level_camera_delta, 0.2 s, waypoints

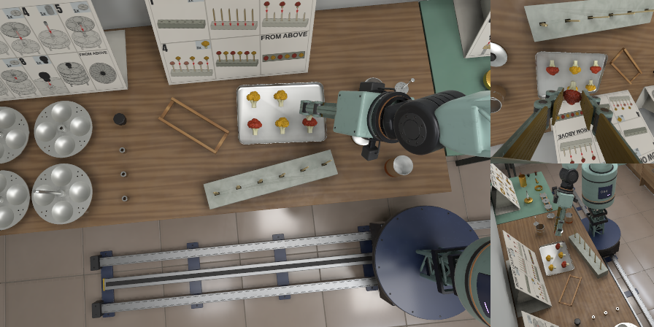R 171 806 243, -35 88 33, -93 -36 -2, 39. Base. Camera 1807, 0 99 13, 100 0 0

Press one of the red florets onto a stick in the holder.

R498490467518500498495 B500500500
